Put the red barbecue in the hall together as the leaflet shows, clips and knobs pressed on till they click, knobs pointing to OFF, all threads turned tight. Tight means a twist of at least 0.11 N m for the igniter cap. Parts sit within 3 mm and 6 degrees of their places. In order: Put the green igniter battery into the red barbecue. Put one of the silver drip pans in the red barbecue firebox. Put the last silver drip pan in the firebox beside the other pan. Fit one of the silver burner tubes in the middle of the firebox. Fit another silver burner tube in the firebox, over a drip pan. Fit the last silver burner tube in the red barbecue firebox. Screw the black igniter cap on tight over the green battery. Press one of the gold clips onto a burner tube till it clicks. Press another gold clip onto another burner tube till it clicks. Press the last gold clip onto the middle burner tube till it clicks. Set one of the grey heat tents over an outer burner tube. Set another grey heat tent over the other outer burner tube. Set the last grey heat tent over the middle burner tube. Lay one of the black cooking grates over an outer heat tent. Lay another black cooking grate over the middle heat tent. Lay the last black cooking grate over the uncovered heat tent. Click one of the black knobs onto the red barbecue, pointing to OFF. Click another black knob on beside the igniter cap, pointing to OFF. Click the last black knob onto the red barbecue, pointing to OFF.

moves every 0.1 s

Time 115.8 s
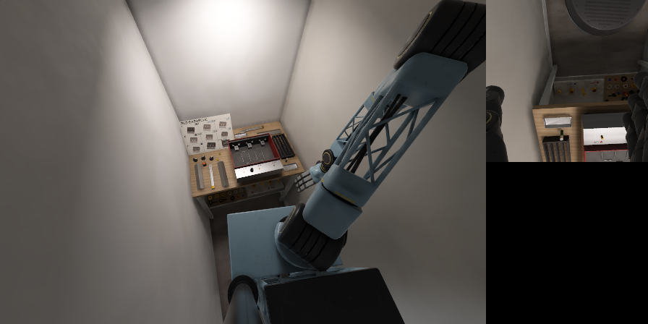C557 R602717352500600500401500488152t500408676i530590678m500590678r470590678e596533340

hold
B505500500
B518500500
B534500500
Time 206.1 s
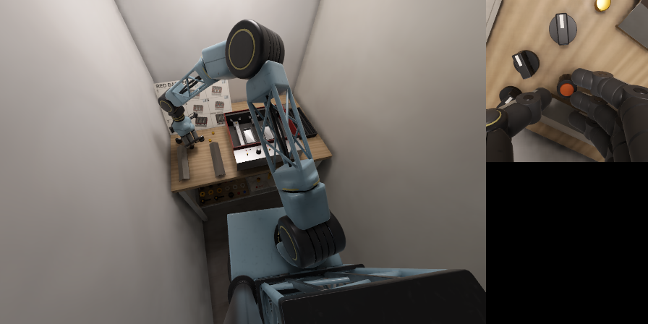C557 R419680403499600501569501427024t500469676i530516677m500516677r470515677e506547361

Ri500510501m500510501r500510501
Ri500510501m500509501r500510501
hold
Rm500504500
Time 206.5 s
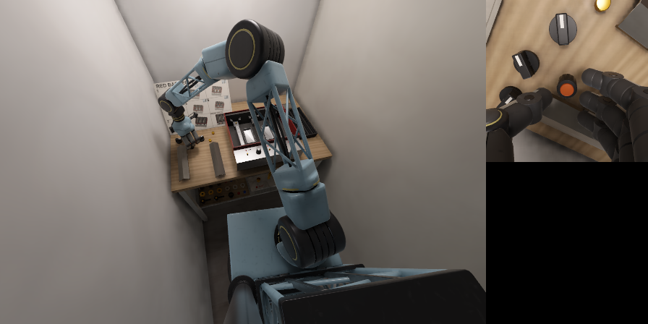C558 R419680403499600501569501427034t500469676i530527678m500527678r470527678e506547361

hold
R500500500
R500501500r500501500
R500506500
R500512500
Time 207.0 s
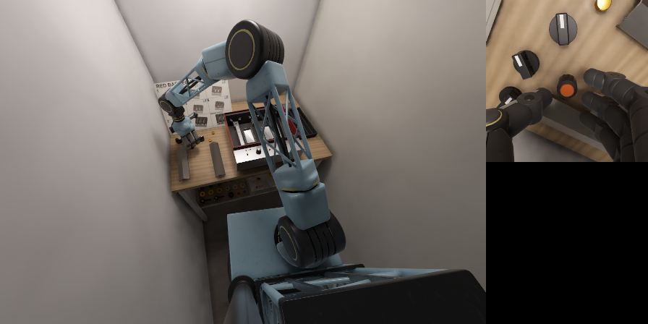C557 R419681403499600501569501427036t500469676i530528678m500529678r470529678e505547361

R500516500
R500515500
R501512500
R500509500
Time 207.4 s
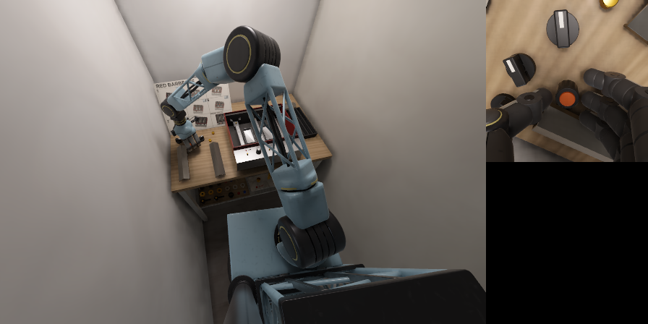C558 R419687403500600501569501427036t500469676i530528678m500529678r470529678e504550363

R500505500
hold
hold
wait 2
Rt500504500i500496500m500497500r500496500
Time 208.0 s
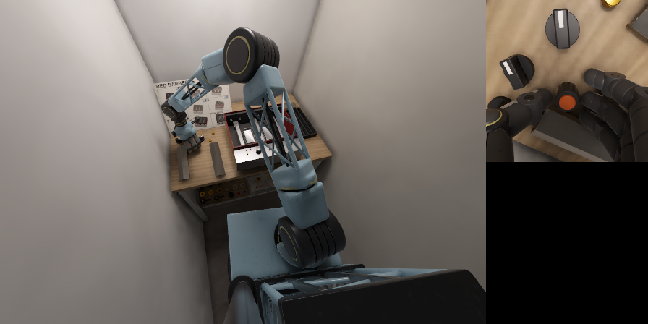C558 R419688403499600501569501427036t500469676i530528678m500529678r470529678e504551363

Rt500506500i500495500m500495500r500495500
Ri500495500r500495500
Rt500505500i500495500m500495500r500494500
Rt500501500i500499500m500499500r500499500
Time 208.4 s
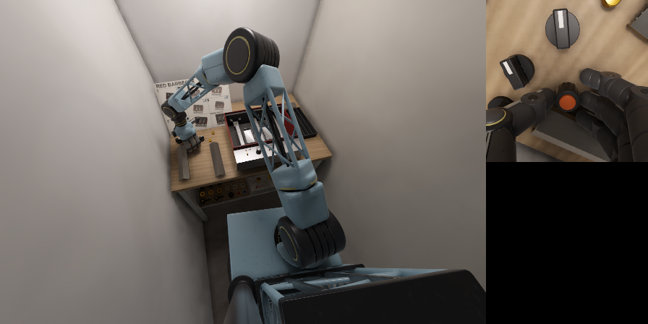C557 R419688403499600501569501427028t500474676i530523678m500525678r470523678e504551363

Rt500506498i500498499m500497499r500498499
Rt500511496i500497498m500495498r500497498
Rt500513495i500495498m500493498r500495498
R500495500m500491498
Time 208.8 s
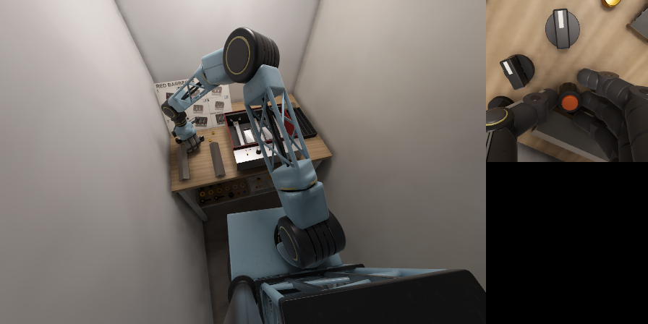C557 R419688403499600501569501427025t500478675i530520676m500527678r470520677e504551363

R500487500i500496500m500488497r500496500
R502473499500501500500m500486496r500497500
R505458498t500508498i500498500
R513446497500502500500m500485496
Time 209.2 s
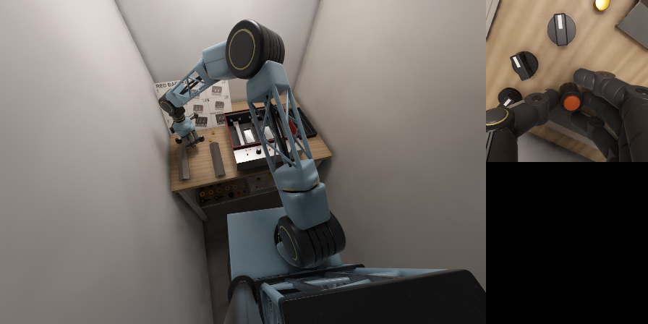C558 R419678403499600501568501427025t500479674i530516676m500528679r470516676e507545360

R522442494500503500500
R534445491500505500500
R545452487500506500500t500508498m500488497
R555463485499508499500t500507498m500489497
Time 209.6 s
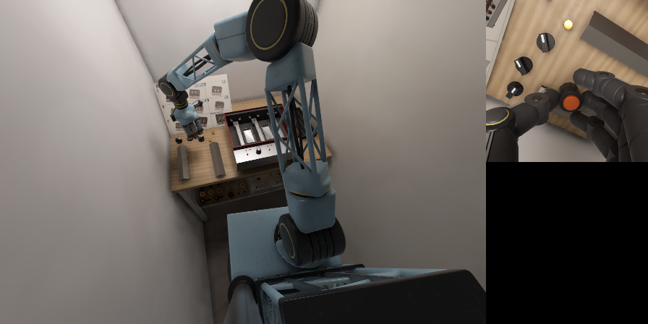C557 R432656399499600502564502423025t500479675i530516676m500527679r470515676e520529349

R560473483499509499500t500506498i500501500r500501500
R563482482499510499500t500504498m500490497
R566488481499511499500t500503499r500502500
R567493481498511499500i500501501m500489497e528473460
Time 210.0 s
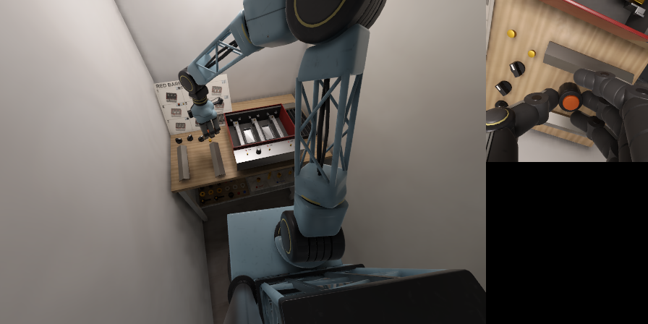C557 R457647392499600502552502415025t500478675i530516676m500527679r470516676e535515333

R566498481499511500500t500505499m500488497
R566500481499511500500t500507498i500499500m500487496r500499500
R568500481499511499500
R567500481499511499500i500499500m500489497
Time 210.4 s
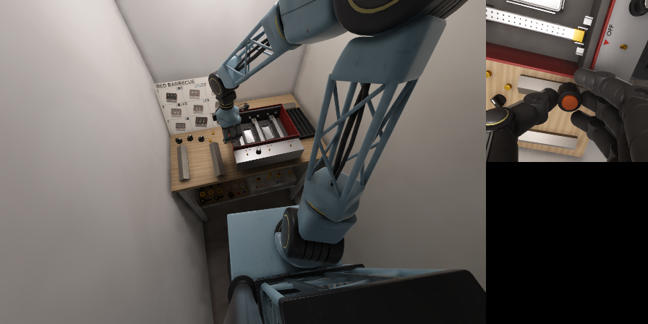C557 R484647384499600502538502408025t500478676i530516677m500526679r470517676e544506315

R566500481499510499500t500507498m500491497
R563501481499508499500t500506498i500501500r500501500
R559503483499507499500t500505499r500501501
R546508487499505499500m500491498
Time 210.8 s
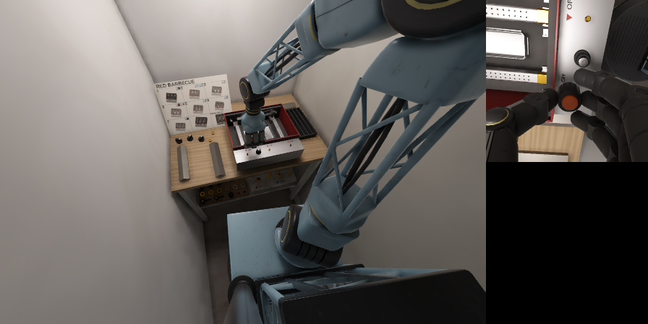C557 R510648377499600501527502404025t500478676i530517677m500526679r470517677e548500299

R528513492i500501500m500489497
R512514496500501499500m500490497
Rt500504499m500492498r500501500
R501501499
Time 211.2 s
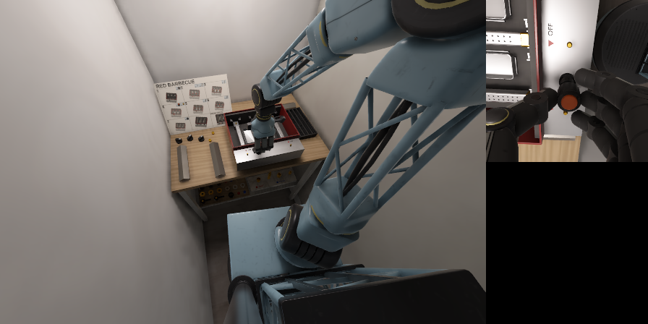C558 R518652374500600501524501403025t500477676i530517677m500526679r470517677e550500299

Rt500504499i500501501
Rt500503499m500493498
R500501501
R499502502
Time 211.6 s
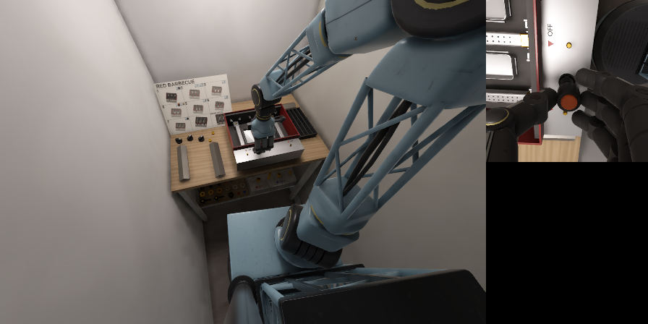C557 R518652375500600501524501403026t500477676i530518678m500526679r470518677e550500299

R499503502r500501500
R500504501
R500505500
R500506500m500492498
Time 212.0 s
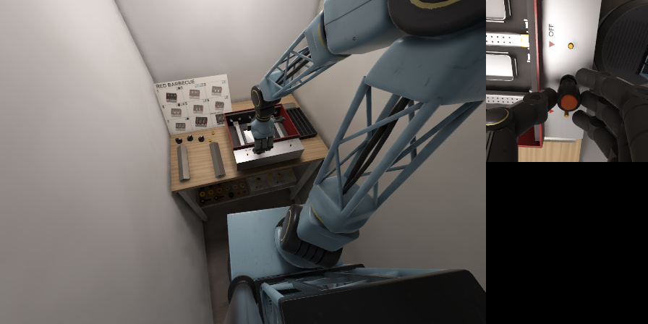C557 R518654375500600501524501403026t500476676i530519678m500526679r470519677e550501301

R500506500
R500506499t500504499
R500506499
R500506500
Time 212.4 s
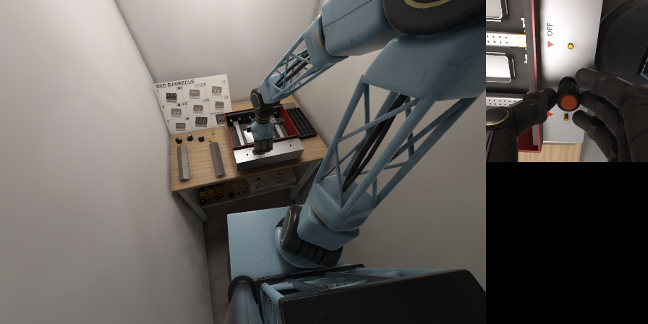C557 R518656375500600501524501403026t500476676i530519678m500525679r470519677e551502304

R500505501
R500505500
R500505500
R500505500
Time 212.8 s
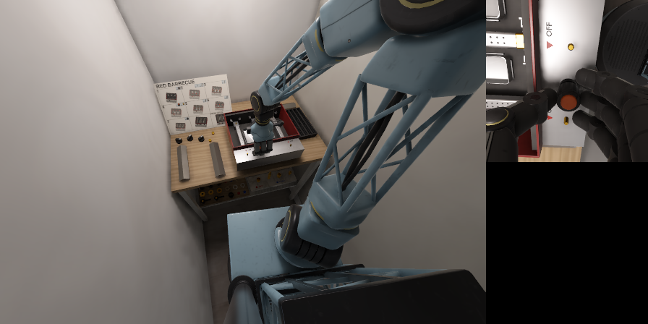C557 R518659375500600501524501403026t500476677i530519678m500525679r470519677e551502306

hold
R500500500
hold
R500500500
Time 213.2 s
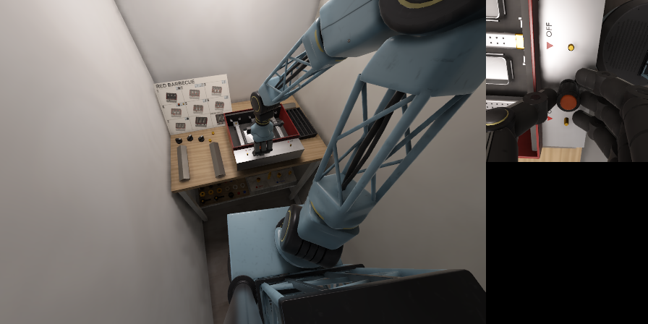C557 R518659375500600501524501403026t500476677i530519678m500525678r470519677e551502306

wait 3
Rt500508497i500499499m500491497r500498499
Rt500515494i500495498m500487496r500494498
Rt500522491i500491497m500483495r500491497
Rt500523490i500492497m500482494r500492497
R500500500500503500500t500521491
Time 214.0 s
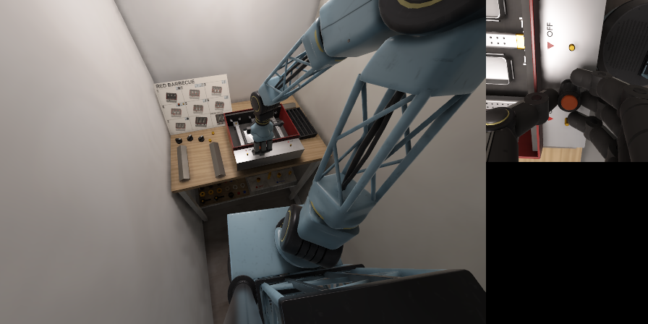C558 R518659375500600501524501403024t500478676i530511675m500526678r470511675e551503306

R501499500500515500500t500520492r500498500
R501499500500528501500t500518493
R501499499500539501500t500517494i500501501r500501501
R501499499501545501500t500515494m500481495
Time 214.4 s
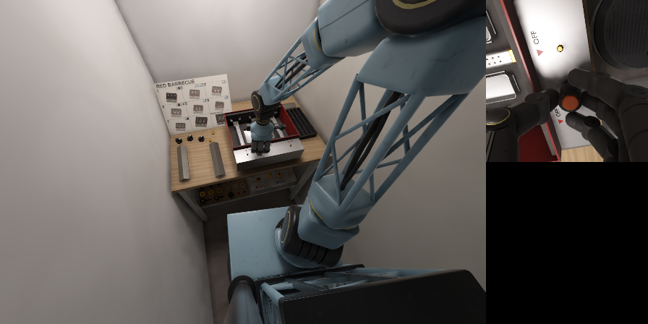C558 R518659376500600501490501401024t500479676i530510674m500526679r470510675e550502306

R501499499501547500500i500502501m500482495
R501499499500546500500t500514495m500483495r500502501
R501499499500546500500t500513495i500502501
R500499498500546500500t500512495m500484495
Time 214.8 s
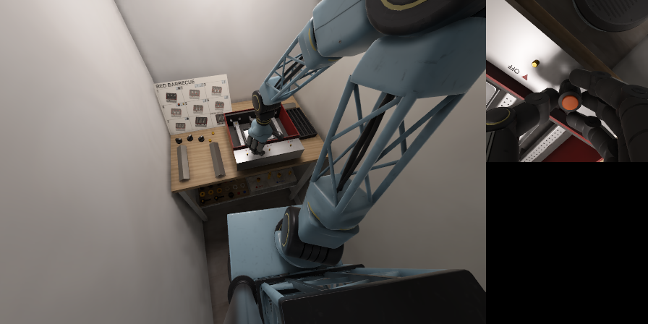C558 R518659375500600501431500428024t500479676i530511675m500526679r470511675e546502305

R500499498501546500500r500502500
R500499499500546500500i500501500
R500499498500546500500
R500500499500546500500
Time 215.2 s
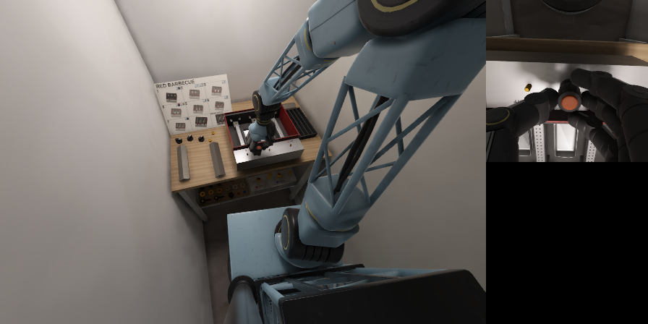C558 R519659375500600501401500486024t500478676i530513676m500526678r470513675e544502304

R499499498500546500500t500515495i500499500m500484495r500499500
R499499499500545500500t500516494i500498499m500483495r500498500
R499499499500545500500
R498499499501546500500
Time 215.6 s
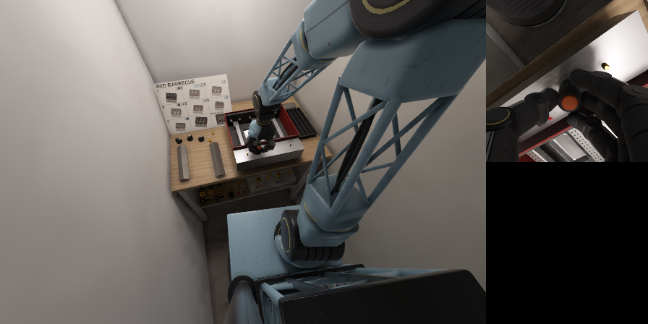C558 R519659374500600501413500549024t500478676i530511675m500526679r470512675e541501303

R498499499501546500500t500514495i500501500
R498499499500545501500
R498499500500545501500t500513495m500484495r500501500
R498499500500545500500
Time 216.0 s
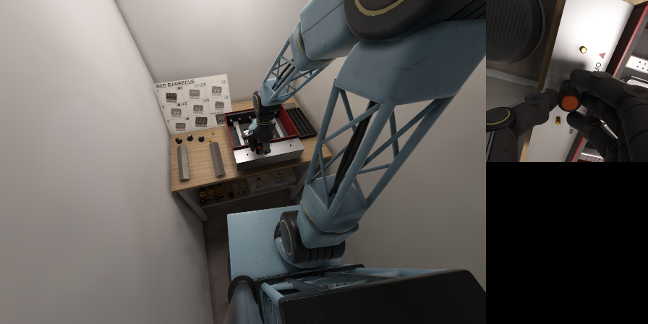C558 R518659374499600501453499588024t500478676i530512675m500526679r470511675e539501302

R498499500500545500500
R498499500500544500500
R498499501500544501500
R498499501500544501500
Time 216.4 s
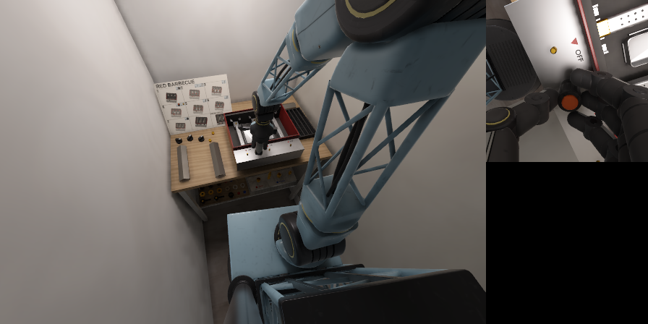C557 R518659374500600501523499597024t500478676i530512675m500526679r470512675e537501301

R498499501500544500500
R498499501500545500500
R499499501500546500500
R499499502500546501500
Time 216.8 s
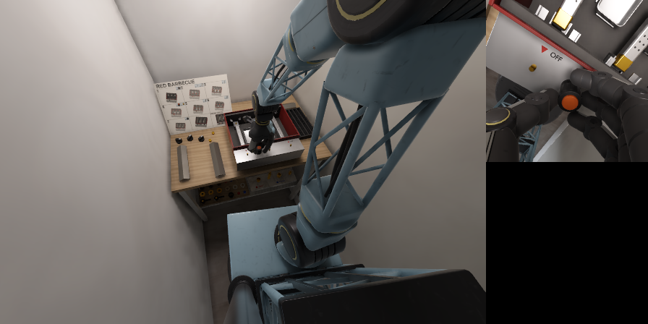C557 R517659374500600501577499564024t500479676i530512675m500526679r470512675e534501301

R499499502500545500500
R499499502500545500500i500499500m500482494
R500499502500546500500
R500499502500546501500
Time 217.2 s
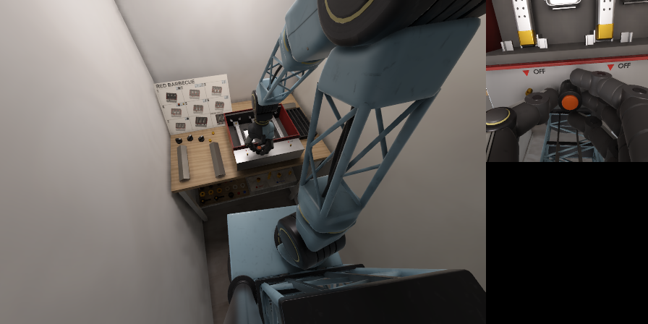C557 R517659375500600501600500504024t500479676i530512675m500526679r470512675e532501301

R500499502500546501500
R500499501500545500500
R501499501500545500500
R501499501501546500500
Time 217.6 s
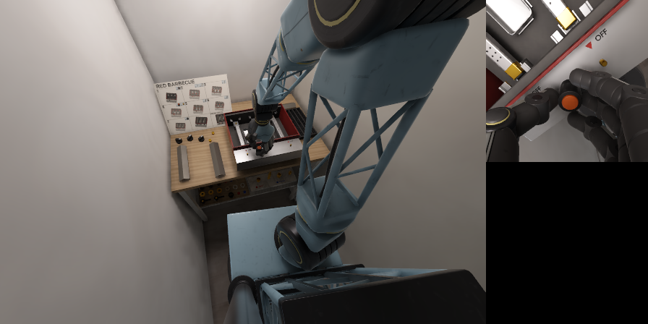C558 R517659375500600501582501442024t500479676i530511675m500526679r470512675e529502301

R501499501501545500500
R501499501500539500500
R501499500500531501500
R501499500500518500500
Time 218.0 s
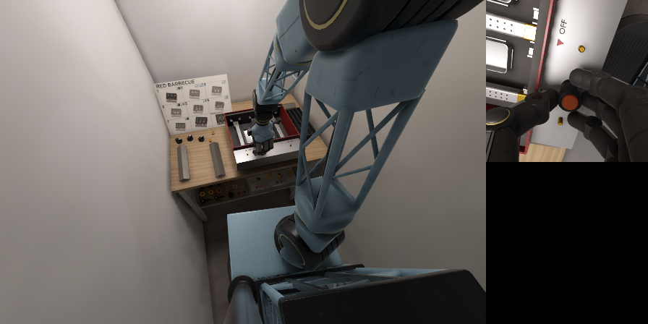C558 R518659375500600501538501408024t500479676i530511675m500526679r470512675e527502300

hold
R500499500500501500500
hold
hold
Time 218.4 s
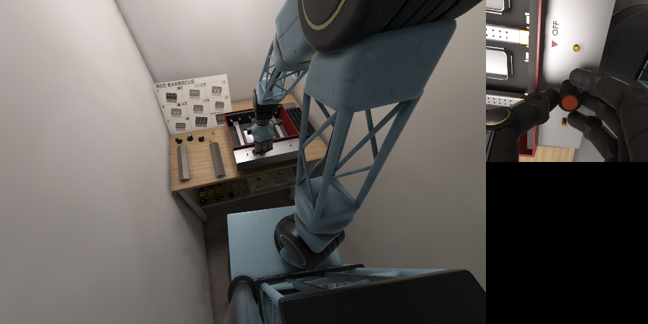C558 R518659375500600501532501405024t500479676i530511675m500526679r470512675e527502300

R500500500
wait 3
Rt500510497i500501500m500486496
Rt500504499i500501500m500495499
Rt500499500m500501500
Rr500501500
Rt500499500i500501500r500502500
Rm500501500
Rt500498499i500503500m500502499r500503500
Rt500493499i500510501m500506499r500509501
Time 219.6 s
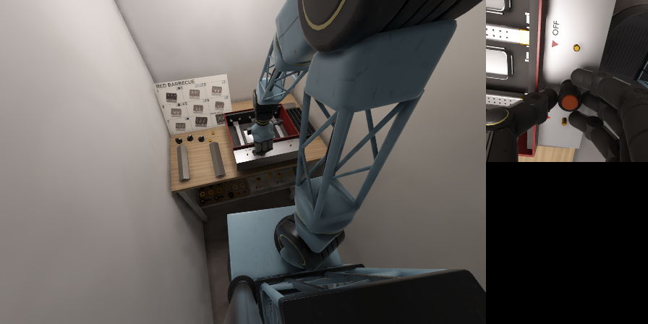C557 R517659376500600501532501405029t500476676i530513675m500529679r470514675e527502300

Rt500492499i500513502r500512502
Rt500494500i500511502m500503500r500511502
Ri500507501m500499500
Ri500504501m500498500r500504501
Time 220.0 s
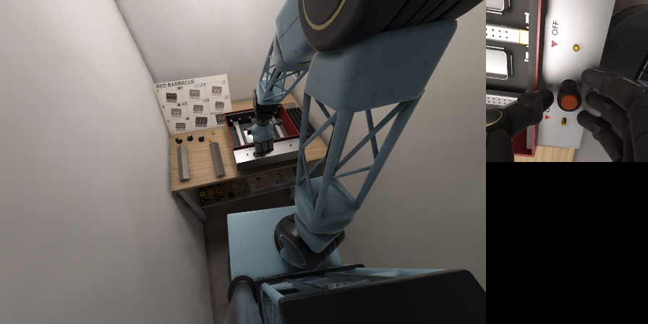C557 R518659375500600501532501405039t500471675i530526677m500533678r470526677e527502300

R500500500500499500500t500497501m500497500
R500499499500489500500m500497500
R501498498500476500500m500497500
R501496498500464500500t500497501
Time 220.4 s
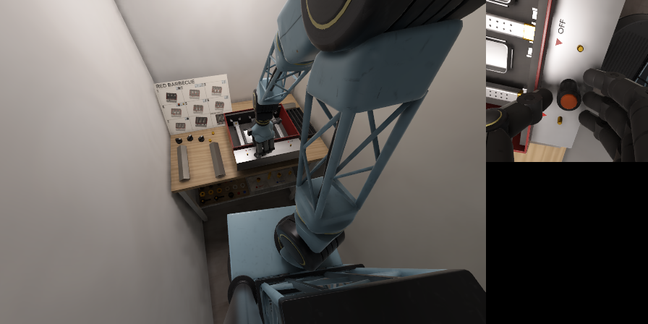C558 R518659375500600501547501412037t500469676i530528678m500530678r470528678e528502300

R501494499500458500500t500499500
R500494500500455500500t500501500
R500495500500454500500
R500497500500455499500
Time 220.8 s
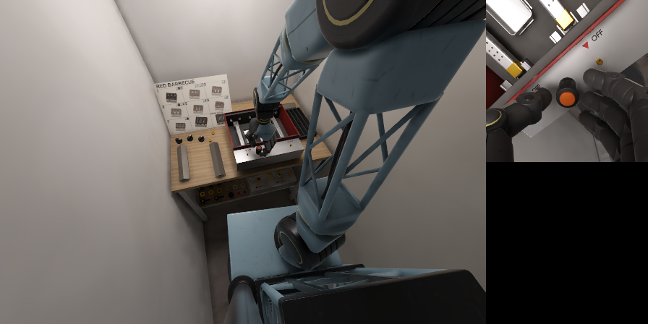C557 R518656375499600501590501456037t500469676i530528678m500529678r470528678e531501298

R500499500500455499500
R500500500500456500500
R500500500500456500500
R501500499500456500500
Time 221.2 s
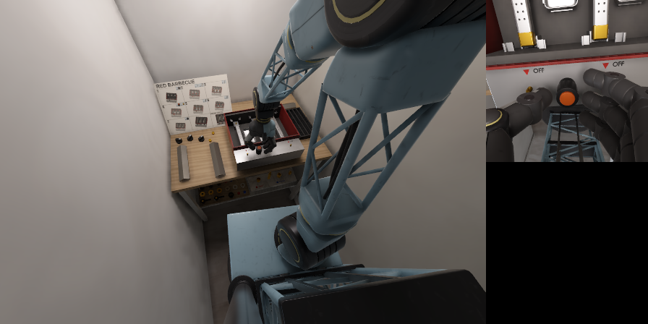C558 R518656375500600501598500519036t500469676i530528678m500529678r470528678e533501298

R500500499500456500500
R500500500500457500500
R500500500500457500500
R500500500500456499500
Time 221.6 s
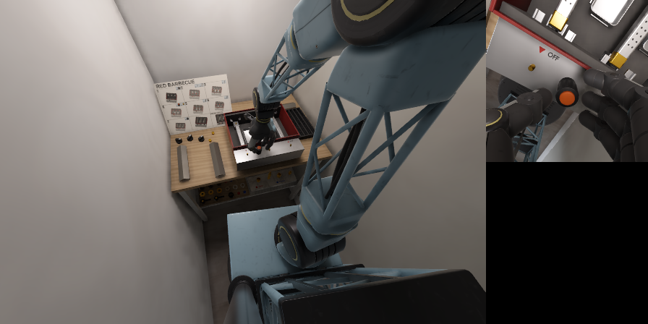C558 R518656375500600501574499567036t500469676i530528678m500529678r470528678e535501299

R500500500500456499500
R500500500500456500500
R500500500499456500500
R500500500500456500500
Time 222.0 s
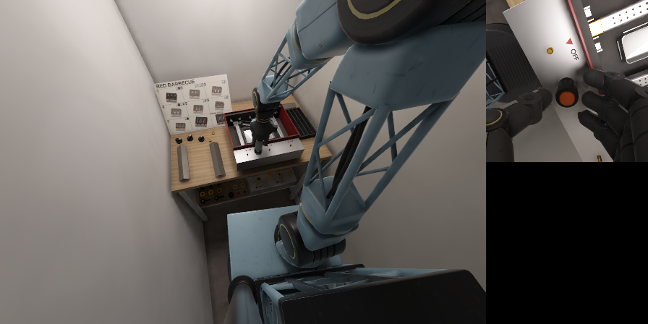C557 R518656375500600501512499599036t500469676i530528678m500529678r470528678e536501300

R500500500500457500500
R501499500500457500500
R501499500500456499500
R500500500500456499500
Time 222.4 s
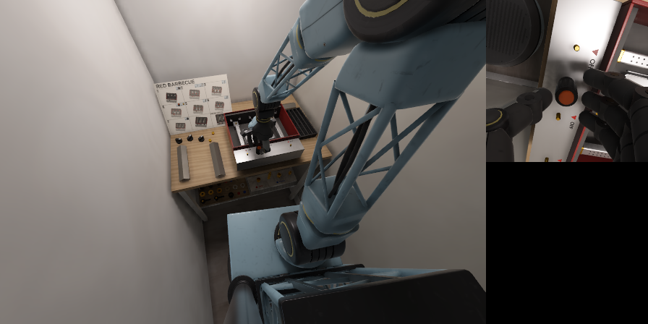C557 R518656375500600501458499591036t500469676i530528678m500529678r470528678e538501300

R500500500500456500500
R500500500500456500500
R501500500500456500500
R500500500500456499500
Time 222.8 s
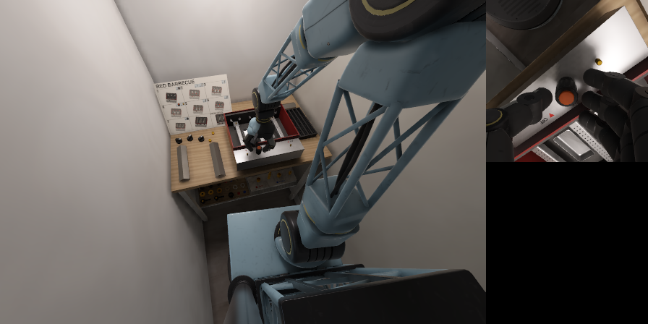C557 R518656375500600501409499541036t500469676i530528678m500529678r470528678e540501300

R500500500500456499500
R500500500500457500500
R500500500500457500500
R500500500500456500500
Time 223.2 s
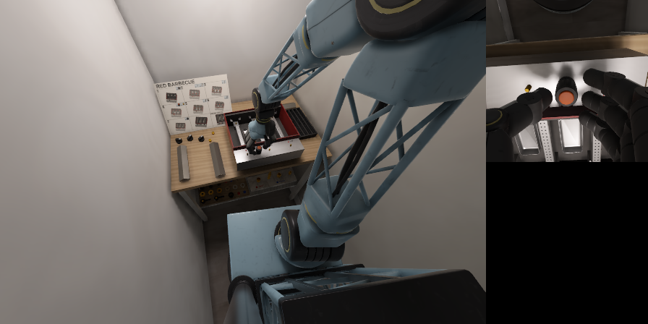C557 R518656375500600501402500480036t500469676i530528678m500529678r470528678e542501301

R500500500500455499500
R500500500500455499500
R500501500500454500500
R500501500500454500500
